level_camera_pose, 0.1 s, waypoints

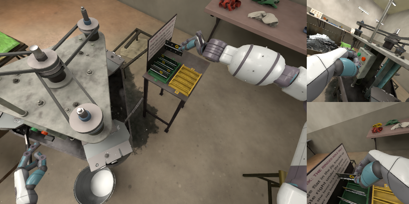R 213 568 677, -63 70 33, 51 5 86, 0, tips 22 48 152, 31 65 154, 6 65 153. L -377 659 73, 33 51 80, 87 16 -46, 0, tips 45 -96 117, 40 -136 149, 7 -50 80. Base. Camera 1461, 7 88 47, 100 -8 0
R553642419437570533551505586000t500500500i500500500m500500500 L406665268533551580587516454000t500500500i500500500m500500500 B500500500

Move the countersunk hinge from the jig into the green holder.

R557650425438568538554501584001t502517494i499488495m500495498 Lt500501500 B501500500
